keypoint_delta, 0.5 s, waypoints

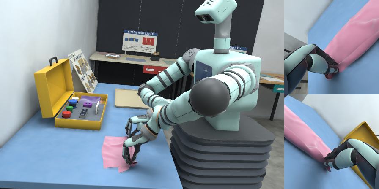R -6 463 952, -34 94 -3, -94 -34 -8, 0, tips 14 33 105, 20 41 105, 3 38 105. L 9 474 770, 2 100 0, 99 -2 13, 0, tips 12 -32 106, 17 -43 106, 3 -42 106. Base. Camera 488, 3 28 96, 99 -11 0

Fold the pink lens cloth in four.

R495497500505501500504502500t500518493i497490496m501495497 L498497498500499501500499501t502481493i500512495m501507496 B500500500
